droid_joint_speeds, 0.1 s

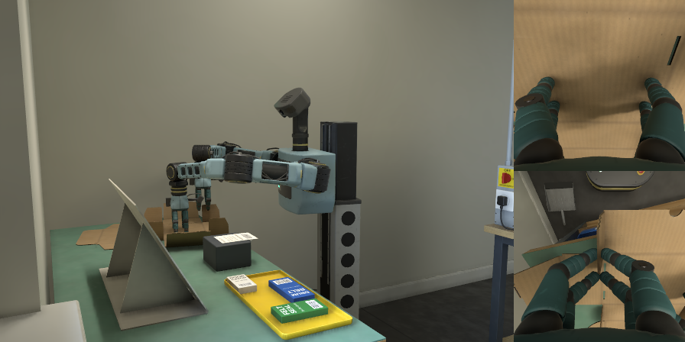R joints 98 42 -88 111 -82 95 158, 424 -127 66, 0 0 -100, -1 100 0, 0, tips 19 -7 132, 19 9 132, -19 8 131, -19 -7 131. L joints 100 12 -103 71 -77 83 149, 526 24 14, 0 0 -100, -1 100 0, 112, tips 19 66 131, 19 -66 131, -19 -66 131, -19 67 131. Torso joints 535. Base. Camera 590 1737 456, -20 -97 -13, -98 21 -1

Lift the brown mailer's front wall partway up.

[0.01, -0.16, 0.01, -0.33, -0.01, 0.04, -0.16, 1.00, 0.000, 0.094, -0.048, 0.000, -0.136, -0.087, 0.000, -0.115, -0.084, 0.000, 0.115, -0.084, 0.00, 0.00, 0.00, -0.01, 0.00, 0.00, 0.00, 0.00, 0.000, -0.005, 0.010, 0.000, 0.000, 0.000, 0.000, 0.000, 0.000, 0.000, 0.000, 0.000, 0.000, 0.000, 0.000, 0.00]
